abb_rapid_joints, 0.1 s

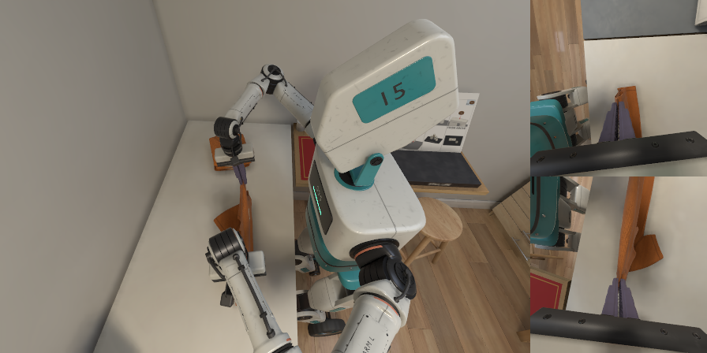R joints 121 49 -110 115 -63 90 -29, 363 -211 948, -14 0 -99, 99 0 -14, 4. L joints 117 44 -104 114 116 -90 -22, 362 170 949, -13 0 -99, 99 0 -13, 4. Torso joints 289. Base. Camera 344 383 1675, -7 -64 -77, -100 9 1
T_ROB_R: MoveAbsJ [121.2,49.3,-110.1,114.7,-63.1,89.8,-29.2], vmax, fine, tool0;
T_ROB_R: g_MoveTo 3.9;
T_ROB_L: MoveAbsJ [116.7,43.5,-104.0,114.2,116.4,-89.6,-22.5], vmax, fine, tool0;
T_ROB_L: g_MoveTo 3.6;
Set_torso [289.0];
Set_base [0.0,0.0,0.0];

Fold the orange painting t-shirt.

T_ROB_R: MoveAbsJ [121.1,49.2,-110.2,114.6,-63.1,89.8,-29.2], vmax, fine, tool0;
T_ROB_R: g_MoveTo 0.0;
T_ROB_L: MoveAbsJ [116.7,43.5,-104.0,114.1,116.4,-89.7,-22.6], vmax, fine, tool0;
T_ROB_L: g_MoveTo 0.4;
Set_base [-0.3,0.0,0.0];
